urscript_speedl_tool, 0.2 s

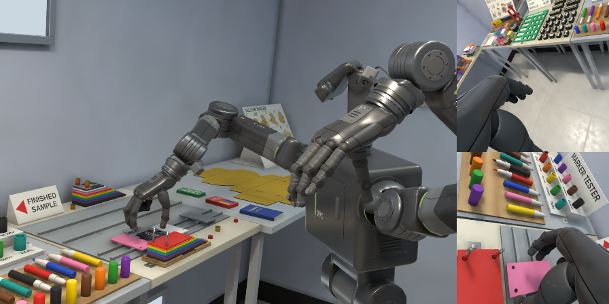R -160 481 1403, 0 100 0, -90 0 -43, 61, tips 15 8 124, 24 84 125, 6 85 126, -10 40 66, -21 39 60. L 169 202 792, 0 100 0, 95 0 31, 96, tips 15 12 123, 21 -106 124, 4 -106 125, -13 -107 122, -28 -104 102. Base. Camera 556, 2 19 98, 100 -10 0

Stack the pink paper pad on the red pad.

speedl(in_tool([-0.043, 0.025, 0.029, 0.02, 0.00, -0.71]), a=5) # right
rq_move(92) # right
set_thumb([0.000, 0.000, 0.000]) # right
set_index([0.000, 0.000, 0.000]) # right
set_middle([0.000, 0.000, 0.000]) # right
set_ring([0.000, 0.000, 0.000]) # right
set_little([0.000, 0.000, 0.000]) # right
speedl(in_tool([0.000, 0.000, 0.000, 0.00, 0.00, 0.00]), a=5) # left
rq_move(0) # left
set_thumb([0.000, 0.000, 0.000]) # left
set_index([0.000, 0.000, 0.000]) # left
set_middle([0.000, 0.000, 0.000]) # left
set_ring([0.000, 0.000, 0.000]) # left
set_little([0.000, 0.000, 0.000]) # left
set_base([0.000, 0.000, 0.00])
